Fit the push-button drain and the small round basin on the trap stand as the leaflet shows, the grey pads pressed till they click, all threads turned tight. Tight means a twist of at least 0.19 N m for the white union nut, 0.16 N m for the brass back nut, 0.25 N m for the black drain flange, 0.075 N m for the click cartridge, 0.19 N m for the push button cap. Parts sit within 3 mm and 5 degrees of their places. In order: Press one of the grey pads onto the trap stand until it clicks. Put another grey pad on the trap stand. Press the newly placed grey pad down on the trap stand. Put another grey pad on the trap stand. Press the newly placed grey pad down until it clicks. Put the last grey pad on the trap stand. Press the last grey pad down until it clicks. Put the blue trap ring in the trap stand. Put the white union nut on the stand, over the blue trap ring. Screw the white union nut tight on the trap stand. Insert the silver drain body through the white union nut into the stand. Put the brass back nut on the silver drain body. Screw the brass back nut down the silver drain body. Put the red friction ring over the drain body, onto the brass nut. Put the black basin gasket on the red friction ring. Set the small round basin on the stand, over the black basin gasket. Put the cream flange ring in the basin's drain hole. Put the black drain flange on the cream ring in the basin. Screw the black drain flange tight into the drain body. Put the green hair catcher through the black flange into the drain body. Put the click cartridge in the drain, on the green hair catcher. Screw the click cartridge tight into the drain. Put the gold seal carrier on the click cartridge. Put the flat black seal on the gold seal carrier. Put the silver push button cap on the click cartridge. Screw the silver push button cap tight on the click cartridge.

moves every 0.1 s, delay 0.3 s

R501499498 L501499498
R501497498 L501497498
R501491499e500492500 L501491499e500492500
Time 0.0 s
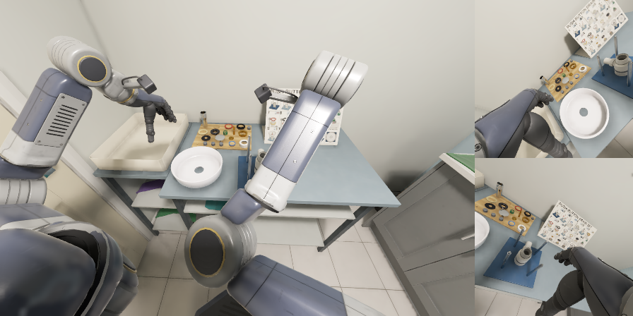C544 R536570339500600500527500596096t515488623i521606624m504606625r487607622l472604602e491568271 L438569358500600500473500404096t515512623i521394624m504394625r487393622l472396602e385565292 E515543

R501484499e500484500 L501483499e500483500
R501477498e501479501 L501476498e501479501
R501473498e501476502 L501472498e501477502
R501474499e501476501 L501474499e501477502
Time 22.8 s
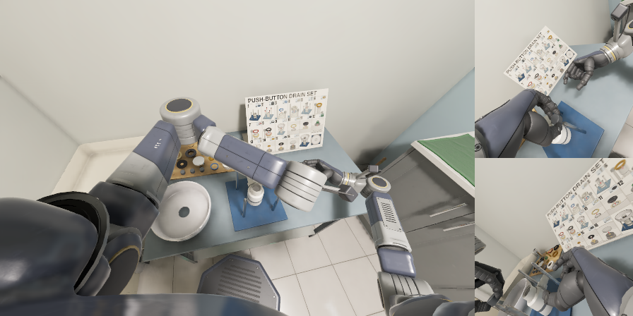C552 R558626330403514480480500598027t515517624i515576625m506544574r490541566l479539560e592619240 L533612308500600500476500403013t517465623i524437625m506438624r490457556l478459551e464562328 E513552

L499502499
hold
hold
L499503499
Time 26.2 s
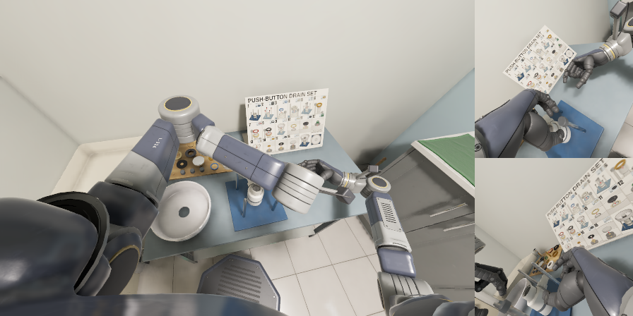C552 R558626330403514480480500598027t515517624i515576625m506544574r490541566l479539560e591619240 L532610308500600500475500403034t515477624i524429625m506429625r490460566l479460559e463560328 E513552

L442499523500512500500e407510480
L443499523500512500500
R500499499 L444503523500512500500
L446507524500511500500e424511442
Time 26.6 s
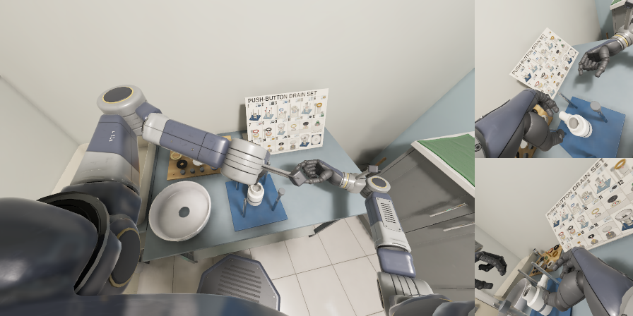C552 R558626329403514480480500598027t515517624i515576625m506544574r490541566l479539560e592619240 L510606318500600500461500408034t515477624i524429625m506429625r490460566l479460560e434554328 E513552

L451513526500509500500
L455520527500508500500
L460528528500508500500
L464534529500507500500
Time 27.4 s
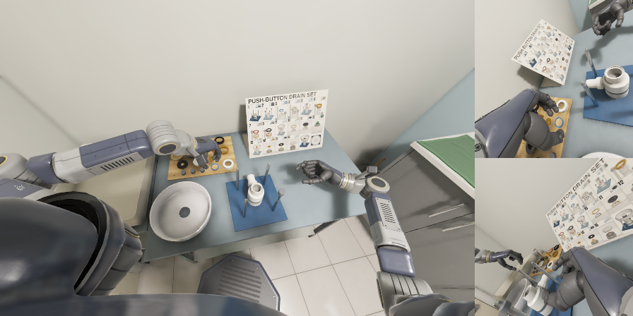C552 R558627330403514480480500598027t515517624i515576625m506544574r490541566l479539560e592619241 L470623342500600499436500423034t515477624i524429625m506429625r490460566l479460560e383568289 E513552

L475543524501504500500e505518501
L481538518501504500500e507520502
L490522509e505513502
L497507502
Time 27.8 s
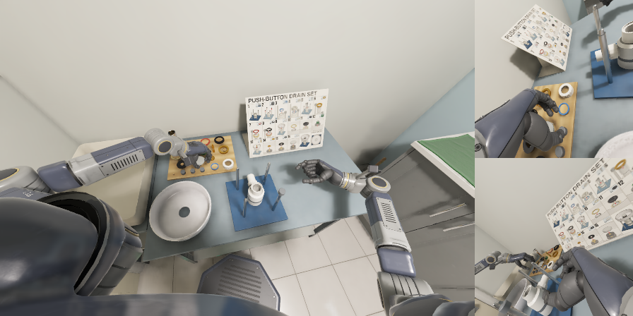C552 R559626330403514480480500598027t515517624i515576625m506544574r490541566l479539560e592619240 L457642355500600499430499428034t515477624i524429625m506429625r490460566l479460560e382574285 E513552

hold
hold
hold
hold
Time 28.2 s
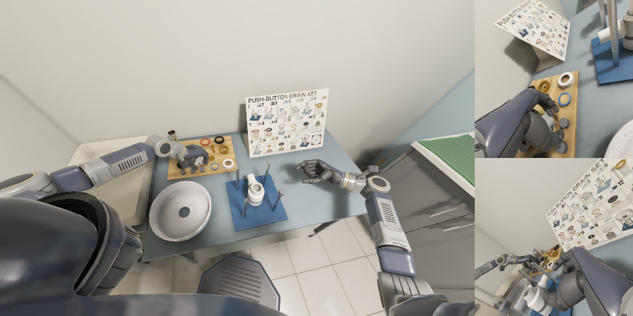C552 R559626330403514480480500598027t515517624i515576625m506544574r490541566l479539560e592619240 L454650359500600499428500430034t515477624i524429625m506429625r490460566l479460560e384579286 E513552

L501498499
L502498499
hold
hold
hold
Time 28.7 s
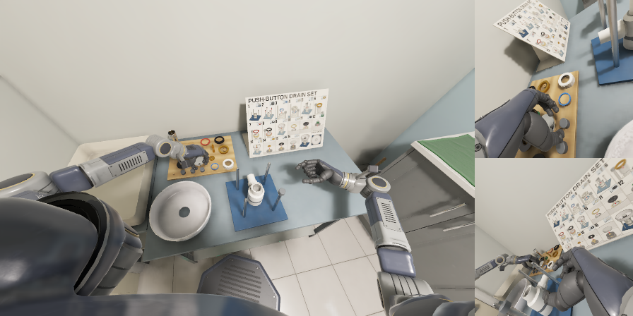C552 R558626330403514480480500598027t515517624i515576625m506544574r490541566l479539560e592619240 L454650359500600500428500430034t515477624i524429625m506429625r490460566l479460560e384579286 E513552

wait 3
L500509498
L501518497
L501518498
L500514499
L500508499
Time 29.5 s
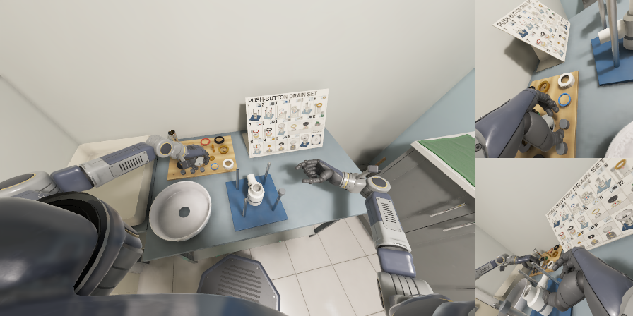C552 R558626330403514480480500598027t515517624i515576625m506544574r490541566l479539560e592619240 L454651359500600500428500430034t515477624i524429625m506429625r490460566l479460560e384580286 E513552

hold
hold
Lt500497500i500503500m500504500
Lt500489500i500511500m500512500
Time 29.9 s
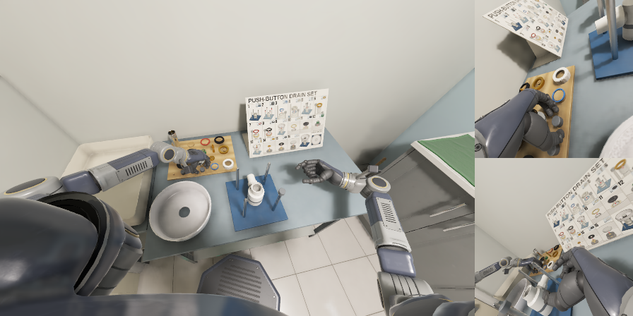C552 R559626330403514480480500598027t515517624i515576625m506544574r490541566l479539560e592619240 L454658358500600500428500430034t515477624i524429625m506429625r490460566l479460560e385584285 E513552

Li500511500
Lt500498500i500501500m500501500
Lt501489497i499504499m500504498r500500498l500500498
Lt502479492i498508496m500509495r500500497
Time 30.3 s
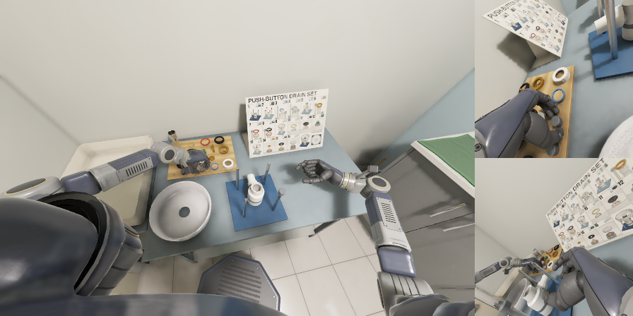C552 R558626330403514480480500598027t515517624i515576625m506544574r490541566l479539560e592619240 L454658358500600500428500430021t515472624i524435625m506436625r490460566l479460560e385584285 E513552

Lt503473489i498514495m499514494l500500497
Lt502476490r500500497
L500499499501500500500r500500497l501500498
Lt502477491i498512496l501499498
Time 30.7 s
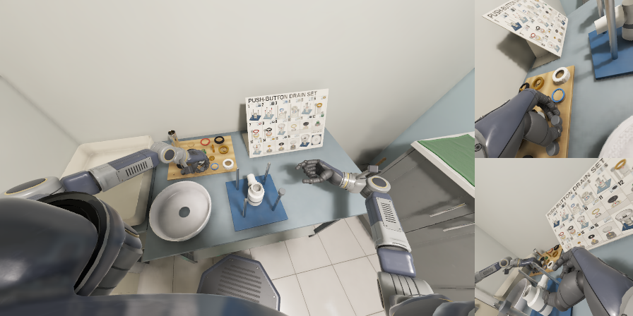C552 R559626330403514480480500598027t515517624i515576625m506544574r490541566l479539560e592619240 L454658358500600500428500430014t516467623i523438625m506438625r490460564l479460558e385584285 E513552

Lr500500497l501499498
L501497499l500500498
L503486496e497490502
L507473491r500499497l500500498e494483501
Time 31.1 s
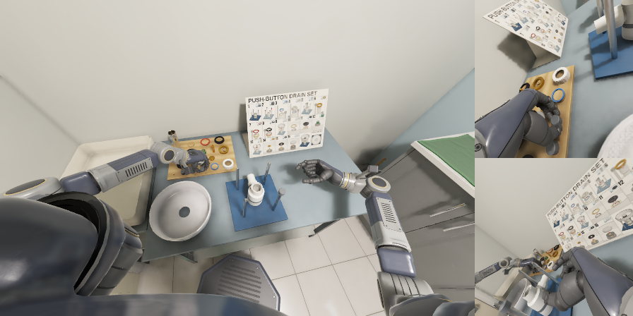C552 R558626330403514480480500598027t515517624i515576625m506544574r490541566l479539560e592619240 L454658358500600500428500430013t516466623i524438624m505439624r490460561l479460555e385584285 E513552

L516467478
L525464465
L528464460t501477491r499499499l500499499
L529464460
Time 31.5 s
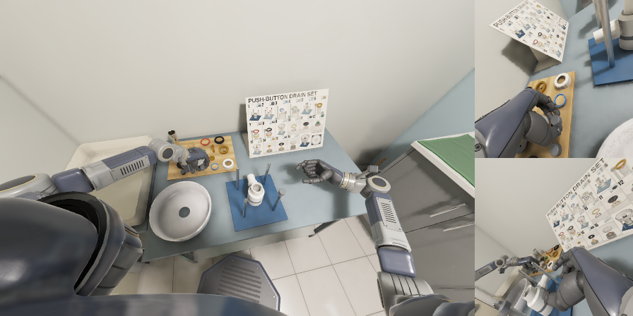C552 R559626330403514480480500598027t515517624i515576625m506544574r490541566l479539560e592619240 L457650355500600501428500430013t516466623i524438625m505439624r491459558l479460553e384580285 E513552

L530464460
L530465460r500499499l500499499
L529465460e507492518
L529464459
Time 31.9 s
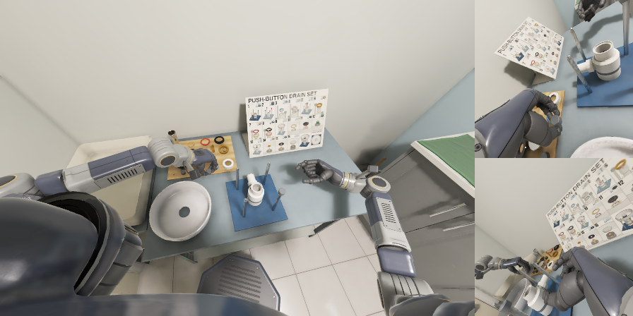C552 R558626330403514480480500598027t515517624i515576625m506544574r490541566l479539560e592619241 L469634338500600501428501430013t515466623i524439625m505439624r490458557l478459552e381576283 E513552

L530465459
L530466460
L534472463e542485556
L538482468
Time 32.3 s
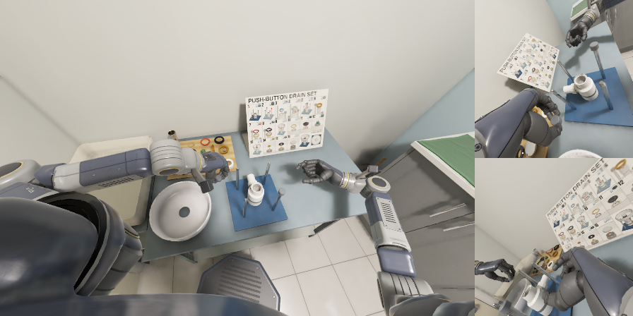C552 R558626330403514480480500598027t515517624i515576625m506544574r490541566l479539560e592619241 L482619321500600501428501430013t515466623i524439625m505439624r490458556l478458551e384573289 E513552

L539498476
L534511484
L520510491
hold
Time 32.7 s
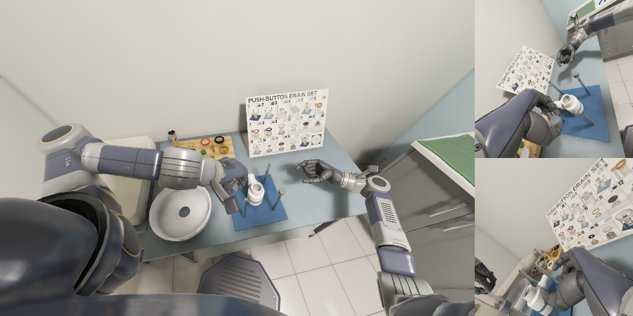C552 R558626330403514480480500598027t515517624i515576625m506544574r490541566l479539560e592619240 L497608306500600501428501430013t515466623i524439625m505439624r490458556l478458551e401568312 E513552

Lt500477491r500499500
L498500499
hold
hold
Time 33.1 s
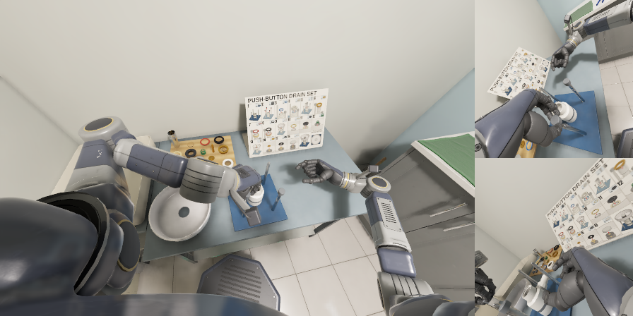C552 R558626330403514480480500598027t515517624i515576625m506544574r490541566l479539560e592619240 L504611303500600500428500430013t515466623i524439625m505439624r490458556l478458551e416570321 E513552

hold
hold
hold
hold
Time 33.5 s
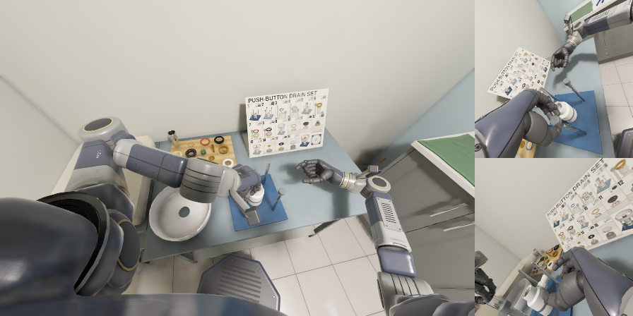C552 R558626330403514480480500598027t515517624i515576625m506544574r490541566l479539560e592619240 L504612303500600500428500430013t514466623i524439624m505438625r490457556l478458551e416570321 E513552

hold
L499500499
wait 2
L498506496
L497512494
L498512495e498504498
L499509497
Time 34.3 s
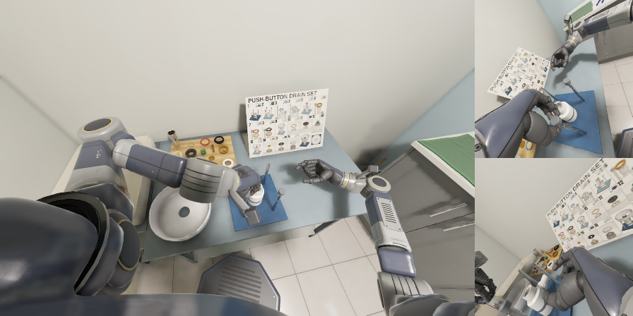C552 R558626330403514480480500598027t515517624i515576625m506544574r490541566l479539560e592619240 L504612303500600500428500430013t514466623i524439624m505438625r490457556l478458551e415570321 E513552

hold
hold
L499501499
Lt503477491
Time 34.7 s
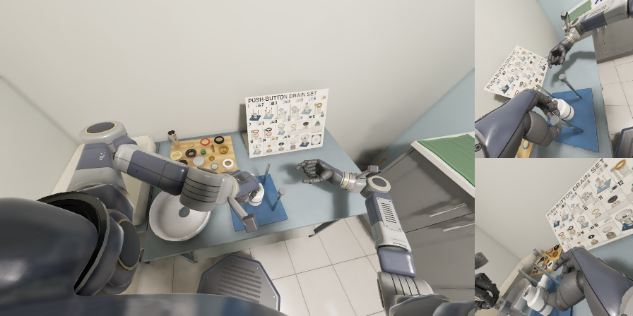C552 R558626330403514480480500598027t515517624i515576625m506544574r490541566l479539560e592619240 L503617301500600501428501430012t514466623i524439624m505438625r490457556l478458551e415572320 E513552

L499502499
L499505499
L499509499
L499510499
L499511498
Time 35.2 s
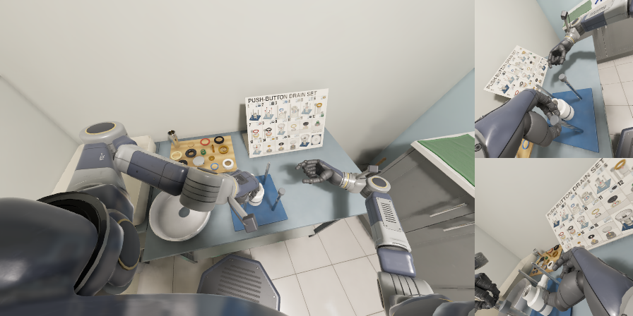C552 R558626330403514480480500598027t515517624i515576625m506544574r490541566l479539560e592619240 L503617301500600501428501430012t514466623i524439624m505438625r490457556l478458551e415573320 E513552

L499508499
Lt504479491i498511496m501512495
Lt503481492i499508498
L500500499t502482493
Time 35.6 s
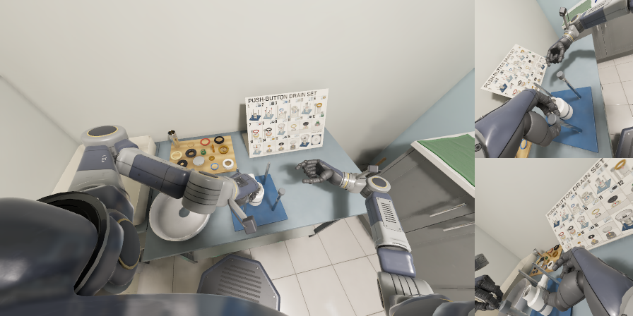C552 R558626330403514480480500598027t515517624i515576625m506544574r490541566l479539560e592619240 L503621301500600501428500430008t513464622i523441624m505440624r490457556l478458551e414575319 E513552

Li498507498m500509497
Lt501483494i498506498m500507498
L500499499t500489496i499503499m500505499r499499499l500500499
L500494499t499495499i499500500m501502500
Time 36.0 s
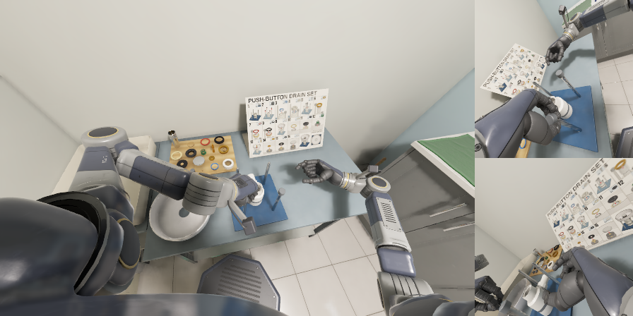C552 R558626330403514480480500598027t515517624i515576625m506544574r490541566l479539560e592619241 L503621302500600501428501430003t515462622i524445623m506442623r490457556l478458551e414575319 E513552

L500490499t499497499r500500499
L500491500t500498500i500501500m500501499r500501500l500500501
L500496499t501502500i501500500m499499499r501501501
Lt501503500i501498500m499498499
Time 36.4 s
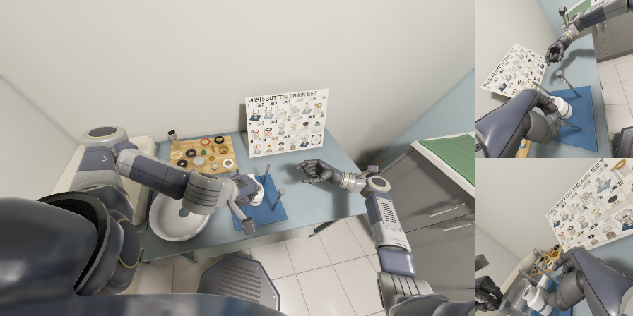C552 R558626330403514480480500598027t515517624i515576625m506544574r490541566l479539560e592619240 L503621301500600500428500430005t515462623i523443624m506441625r490456555l478458550e414575319 E513552

Lt500505500i500496500m500496500
Lt500512501i500489501m500490501r500501502l501502502
Lt500513501i500488501m500490501r500502506l501501503
Lt500511501m500492501r499501505l501502505
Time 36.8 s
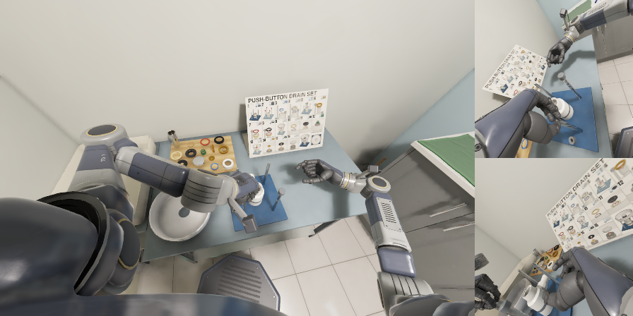C552 R558626330403514480480500598027t515517624i515576625m506544574r490541566l479539560e592619240 L503618301500600500428500430005t515462622i523443624m505441624r490457556l478458551e414574319 E513552

Lt500506501i500495501m501496501r499501503l500501503
Lr500500502l501502503
Lr500500502l501501503
Lr500500502
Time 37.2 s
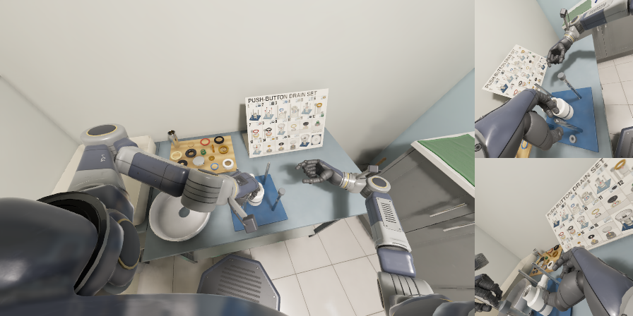C552 R558626330403514480480500598027t515517624i515576625m506544574r490541566l479539560e592619240 L503618302500600500428500430029t515474623i523431625m505431625r490459561l478459554e414574319 E513552

Lr500500502l500500502
Lr500500502
Ll500500501
L499496499r500501501
L497482500500499500500r500501501e500489502
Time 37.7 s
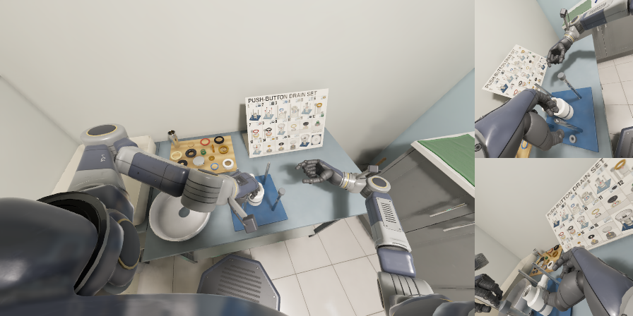C552 R558626330403514480480500598027t515517624i515576625m506544574r490541566l479539560e592619240 L503618302500600500428500430033t515477624i523429626m506429625r490459564l479461559e414574319 E513552

L495468502500497500500e501481504
L491465505500495500500e495480502
L487473507500494500500
L486503508500494500500
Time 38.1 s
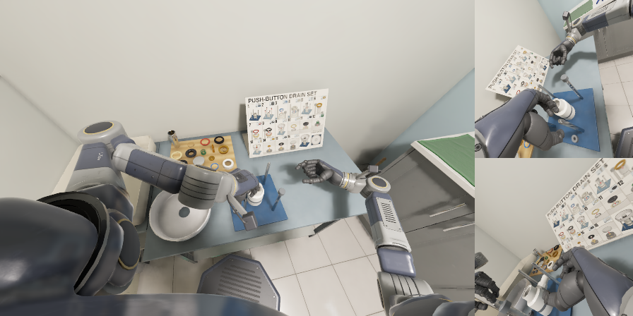C552 R558626330403514480480500598027t515517624i515576625m506544574r490541566l479539560e592619240 L503613302500600500429500429033t515477624i523429626m506429625r490460566l479461559e414572320 E513552

L487535508500495500500
L490550506500496500500e481526481
L493549503500497500500e486521484
L496544500500498500500e491520487
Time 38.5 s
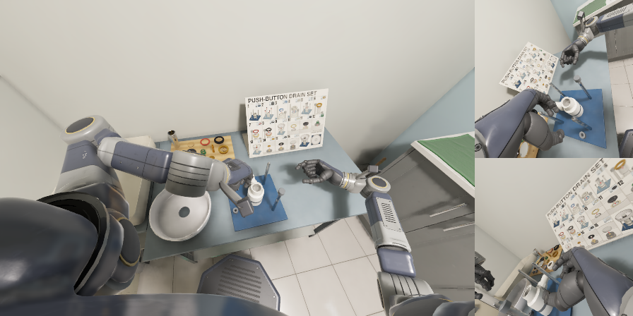C552 R558626330403514480480500598027t515517624i515576625m506544574r490541566l479539560e592619240 L497609306500600500436500423033t515477624i523429626m506429625r490460566l479461559e410568318 E513552

L498539499e495518489
L500536499e497516491
L500536499e498515492
L499536499
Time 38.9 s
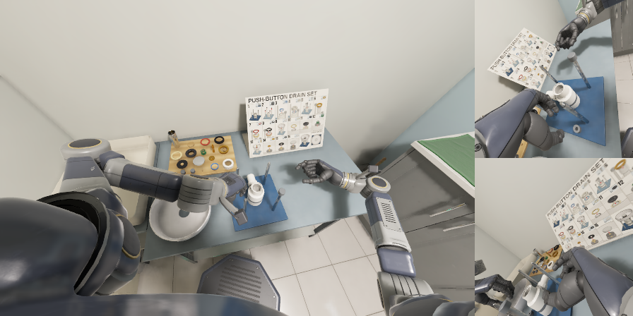C552 R558626330403514480480500598027t515517624i515576625m506544574r490541566l479539560e592619240 L495630307500600500439500421033t515477624i523429626m506429625r490460566l479461559e404578311 E513552

L499532499
L499519499
L499506499
hold
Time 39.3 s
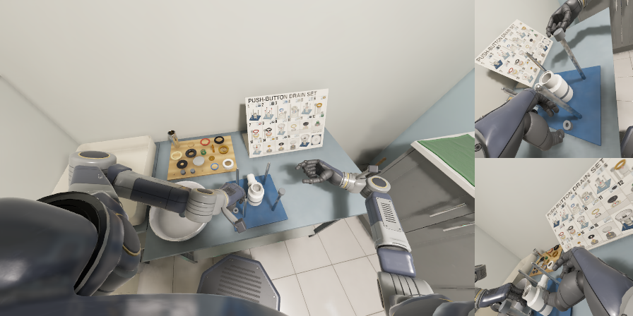C552 R558626330403514480480500598027t515517624i515576625m506544574r490541566l479539560e592619240 L495646307500600500439500421033t515477624i523429626m506429626r490460566l479461559e403585307 E513552

L500499499
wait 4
L500510499
L501520499
L501520500
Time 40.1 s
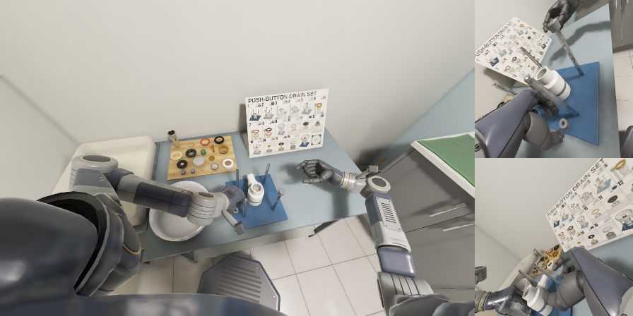C552 R558626330403514480480500598027t515517624i515576625m506544574r490541566l479539560e592619240 L495649307500600500439500421033t515477624i523429626m506429625r490460566l479461559e403588306 E513552

L500515500
L499509499
hold
hold
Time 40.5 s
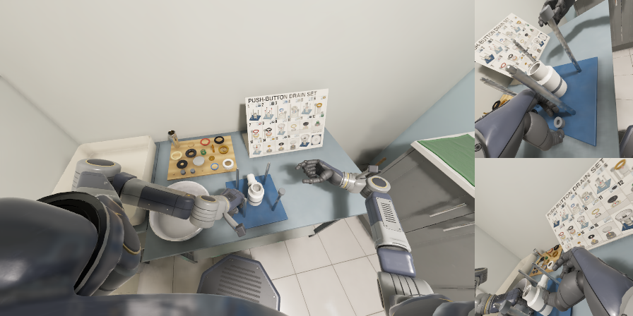C552 R558626330403514480480500598027t515517624i515576625m506544574r490541566l479539560e592619240 L495656307500600500439500421033t515477624i523429626m506429625r490460566l479461559e403591305 E513552

Lt500496500i500506500m500505500
Lt500488500i500512500m500512500
Lt501493499i500505499m500504499r500500499
Lt502483496i499509497m499508497r500500497l500499498
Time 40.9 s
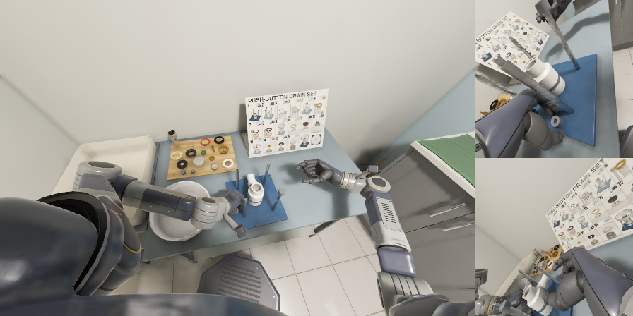C552 R558626330403514480480500598027t515517624i515576625m506544574r490541566l479539560e592619240 L495658307500600500439500421033t515477624i523429626m506429626r490460566l479461559e403592304 E513552

Lt503475490i498513495m499512494l501500497
Lt502475490i498516495m499513495r500500497l501500497
Lt502477491r500500497l501499498
Lt501485495i498512496m500507497r500500497l501500498
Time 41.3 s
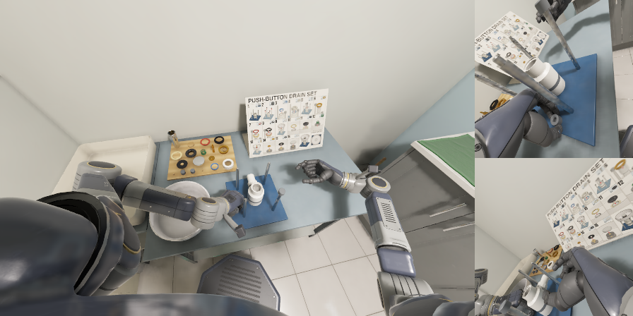C552 R558626330403514480480500598027t515517624i515576625m506544574r490541566l479539560e592619240 L495658307500600500439500421015t516467623i523437625m506438624r490460564l479461558e403592304 E513552

Li498511496r500500497l500500498
Li498510497r500500497l500500498
Ll500500498
L500497499
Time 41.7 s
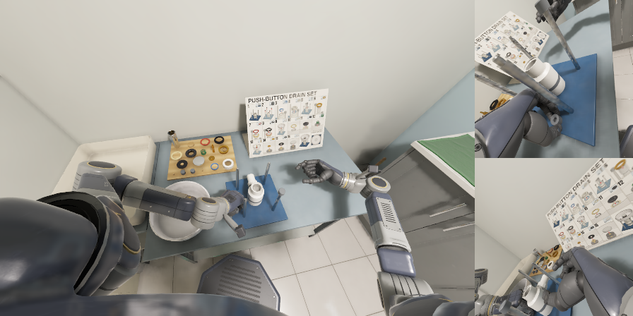C552 R558626330403514480480500598027t515517624i515576625m506544574r490541566l479539560e592619240 L495658307500600500439500421013t515466623i524438625m506439624r490460561l479460555e403592304 E513552

L500486499r500499498l500499498e501492506
L499473499e500486509
L499460499e499483509
L500451499r499499499l500499499e500481510
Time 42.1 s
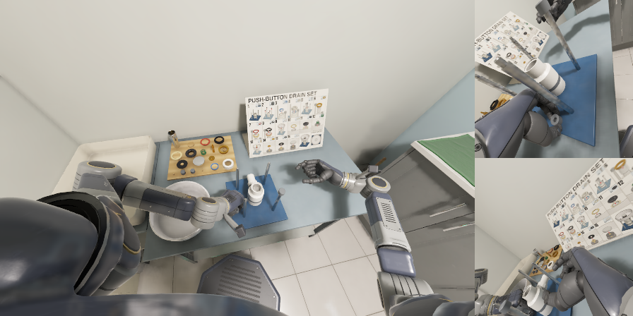C552 R558626330403514480480500598027t515517624i515576625m506544574r490541566l479539560e592619240 L495657307500600500439500421013t515466623i523438625m506439624r490460558l479461553e403591304 E513552

L500448499t501483494i498511496e502478512
R500497499t500504500i500496500 L500447499t502480493i498513496m500509497r499498499e504477513
R500484499t501509499i501491499m500500499l500500499 L500447500500500499500t502478492i498514495m500510496e504477511
R500470499t500503500i500497500m500500501l500499500 L502449503502502497500t503477491m500511495e499478507
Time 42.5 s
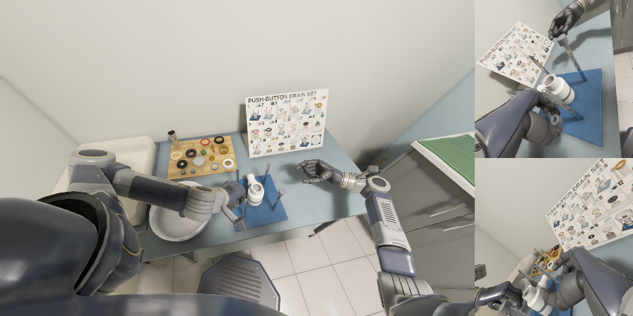C552 R558626330403514480480500598027t515517624i515576625m506544574r490541566l479539560e592619240 L495638307500600500439500421013t515466623i523438625m506439624r490459557l478459551e403584308 E513552

R499464499t501510499i501490499m500500499r500500499l500500499 L506453511505505490500i498514495e483485491
R499464499t500498501i500502501m500500501r500500501l500500501 L510456520509509482500
R499463498 L512460526512511477500
R498464498t499495501r500500501 L513464529513512474500
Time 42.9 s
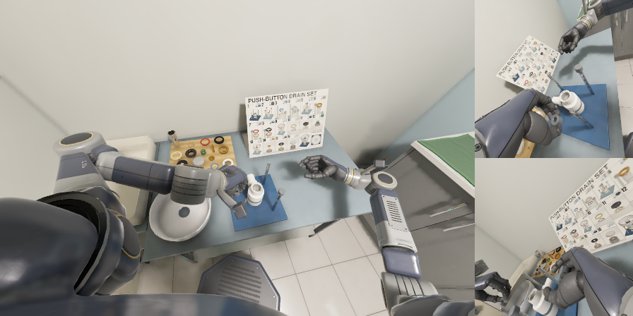C552 R558617330403514480480500598019t515523624i515571625m506543574r490540566l479539559e593618240 L496615309504600502437505422013t515466623i524438625m506439625r490458556l478459551e403574312 E513552

R497466499500501501500i499502500 L514469527514513472500
R495469500e507493502 L515475522515513471500e483519461
R492473500500502502500l500500499e505495500 L515482516515513471500t502479492i498513495m499510495e490513473
R489476499500503503500 L514487511514513471500
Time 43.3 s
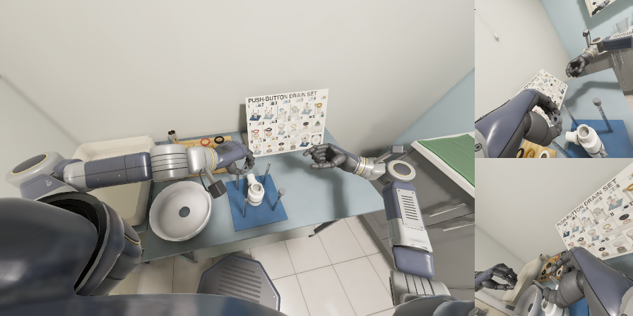C552 R558602330403514480480500598021t515522625i516572626m506543575r490540566l479539560e597615241 L504598321539591515433540438013t515466623i524438625m507439625r490457556l478459551e390576297 E513552

R484479499500504504500 L514491508514513471500
R480483499500505504500 L514493506514513472500
R477487500499506505500 L514495505514513472500
R475489500499507505500 L515495505514513472500
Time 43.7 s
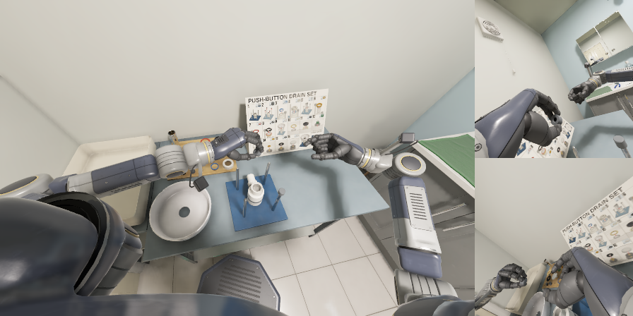C552 R554590330402511484484500599021t515521625i515572626m506543575r490540566l478539559e598614241 L512589328576561520448577463013t514466623i524439625m506439624r490457556l478459551e384582286 E513552

R473490499500507505500e487511492 L517495505514514472500
R475491499500507505500 L517495504513513474500t504478491
R485495499500504504500 L510497501508508484500
R495498498 L503498499
